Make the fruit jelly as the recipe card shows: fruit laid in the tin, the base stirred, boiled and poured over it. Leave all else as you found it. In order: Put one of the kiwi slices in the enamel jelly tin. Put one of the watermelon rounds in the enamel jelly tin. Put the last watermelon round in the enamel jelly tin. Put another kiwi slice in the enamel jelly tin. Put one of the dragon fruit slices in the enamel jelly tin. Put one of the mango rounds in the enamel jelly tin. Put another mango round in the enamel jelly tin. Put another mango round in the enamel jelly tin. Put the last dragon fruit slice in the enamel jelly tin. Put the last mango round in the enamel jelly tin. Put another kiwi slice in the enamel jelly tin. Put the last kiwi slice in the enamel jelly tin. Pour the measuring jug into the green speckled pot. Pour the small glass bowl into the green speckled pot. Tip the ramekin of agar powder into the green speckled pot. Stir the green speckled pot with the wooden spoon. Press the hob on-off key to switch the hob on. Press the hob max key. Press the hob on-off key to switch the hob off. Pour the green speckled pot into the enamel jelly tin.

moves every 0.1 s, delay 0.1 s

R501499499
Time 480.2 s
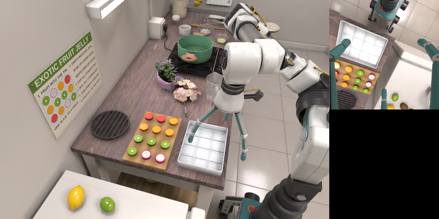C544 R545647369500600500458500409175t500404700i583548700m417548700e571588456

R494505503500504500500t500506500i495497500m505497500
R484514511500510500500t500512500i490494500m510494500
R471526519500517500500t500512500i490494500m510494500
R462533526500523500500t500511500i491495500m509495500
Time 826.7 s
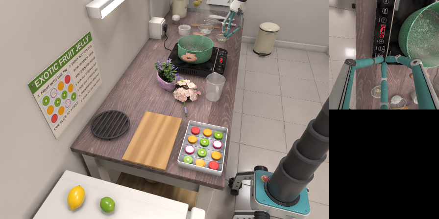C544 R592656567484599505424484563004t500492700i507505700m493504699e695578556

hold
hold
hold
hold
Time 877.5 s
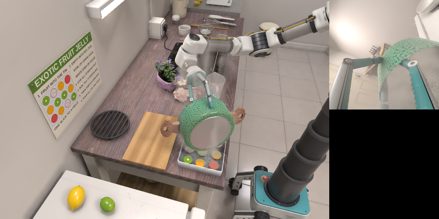C544 R541641398524512404497599512000t500493697i503502700m498503697e611633496

hold
hold
hold
hold
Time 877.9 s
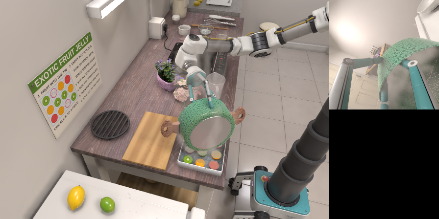C544 R541641398524512404497599511000t500493697i503502700m498503697e611633496

hold
hold
hold
hold
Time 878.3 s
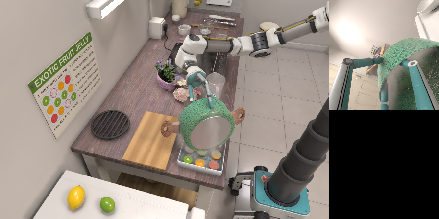C544 R541641398524512404497599511000t500493697i503502700m498503697e611633496

hold
hold
hold
hold
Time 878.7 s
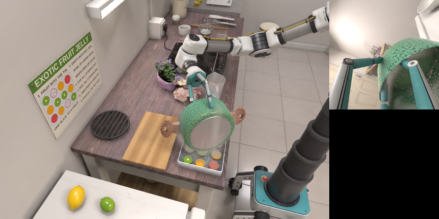C544 R541641398524512404497599511000t500493697i503502700m498503697e611633496

hold
hold
hold
hold
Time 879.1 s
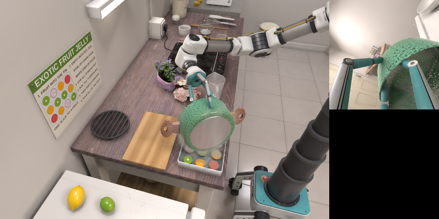C544 R541641398524512404497599511000t500493697i503502700m498503697e611633496

hold
hold
hold
R502495492504500501500
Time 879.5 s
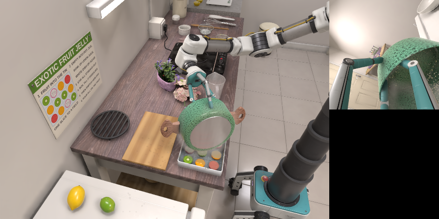C544 R541641398524512404497599511000t500493697i503502700m498503697e611633496

R504493485509500502500
R507489475514500504500
R510487469518500505500
R511485464521500506500
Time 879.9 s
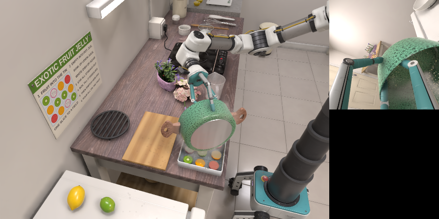C544 R542640392524526406494597525000t500493697i503502700m498503697e609630497

R511485463522500507500
R511485468522499507500
R511484478522498508500e478464498
R511482503519497509500e484465509
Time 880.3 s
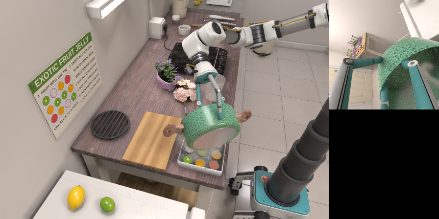C544 R546637381522551417486586549000t500492697i503502700m498503697e602620496

R511480529517494510500e492466521
R510481550514493510500e501471531
R510481559512491510500
R509482561510491509500
